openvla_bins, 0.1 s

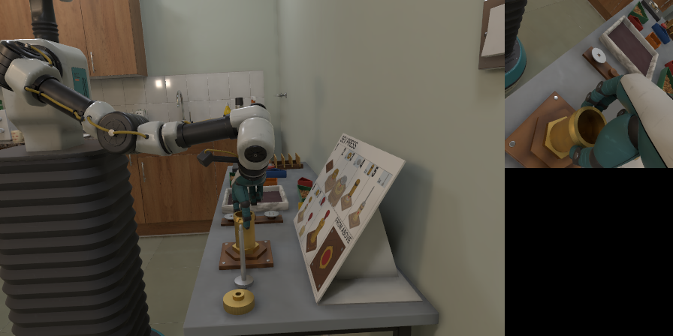R -20 120 806, 5 98 21, -22 -19 96, 45, tips 15 17 125, 24 77 125, 6 77 125, -10 41 66, -21 39 60. Base. Camera 383, -5 -98 -21

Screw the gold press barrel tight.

128 128 128 128 128 128 77 129 134 127 127 127 127 128 126 127 128 128 128 128 129 127 128 128 128
